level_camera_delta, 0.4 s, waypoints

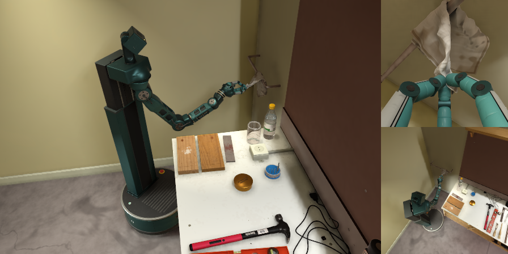R 286 1061 1780, 92 9 38, 3 95 -31, 0, tips 0 -6 153, 9 5 154, -6 3 152. Camera 2096, -4 61 79, 100 7 0

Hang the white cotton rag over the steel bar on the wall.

R532537502496501512533t500526482i466481472m529483474
